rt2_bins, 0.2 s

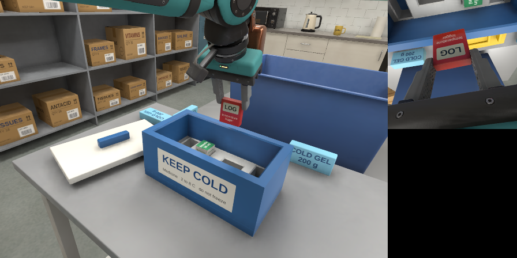R 567 -90 212, 42 6 -91, -14 99 1, 49. Camera 134 -327 399, 69 54 -48, 64 -77 4

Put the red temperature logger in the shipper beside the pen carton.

0 124 120 125 128 129 120 154
